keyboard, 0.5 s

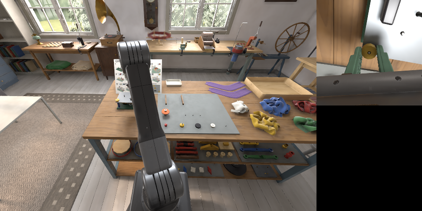R -115 589 735, 0 100 0, -26 0 97, 26. Base. Head 3 41. Camera 679, 0 66 75, 100 0 0

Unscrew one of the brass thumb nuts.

> r1 q61 x26
